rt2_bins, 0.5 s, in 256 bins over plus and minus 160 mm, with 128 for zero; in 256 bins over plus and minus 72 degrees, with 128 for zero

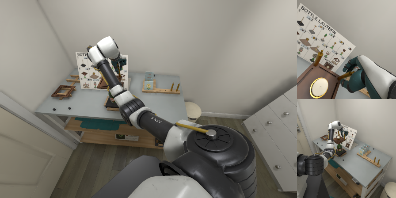R 651 -312 997, 3 -1 -100, 71 -70 3, 21, tips 16 28 124, 24 65 125, 6 64 125, -10 41 60, -22 40 55. Base. Head -41 46. Camera 86 -56 1400, 47 -46 -75, -66 -75 4

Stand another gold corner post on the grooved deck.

0 128 129 159 128 128 128 202 128 128 128 128 127 129 128 128 128 128 128 129 129 127 131 128 128 128 128 128
